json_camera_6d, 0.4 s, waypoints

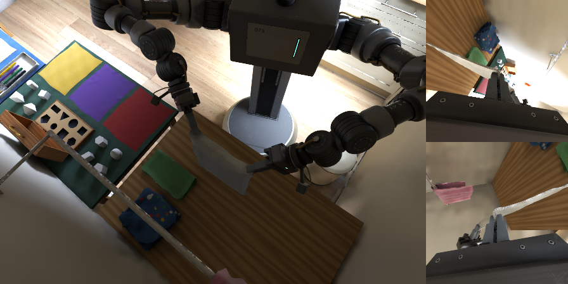R -56 -35 821, 34 92 17, -22 -10 97, 3. L 114 81 758, -78 31 55, -62 -33 -71, 3. Base. Camera 1949, -8 -37 -93
{"right": {"position": [-0.056, -0.035, 0.821], "rotation": [-0.914, 0.367, -0.173, -0.223, -0.100, 0.970], "gripper": 0.003}, "left": {"position": [0.114, 0.081, 0.758], "rotation": [0.036, 0.893, -0.449, -0.625, -0.330, -0.707], "gripper": 0.003}, "base": [0.000, 0.000, 0.000]}

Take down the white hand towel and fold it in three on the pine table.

{"right": {"position": [-0.055, -0.036, 0.821], "rotation": [-0.914, 0.375, -0.157, -0.212, -0.110, 0.971], "gripper": 0.003}, "left": {"position": [0.116, 0.081, 0.758], "rotation": [0.035, 0.897, -0.441, -0.634, -0.321, -0.703], "gripper": 0.003}, "base": [0.000, 0.000, 0.000]}
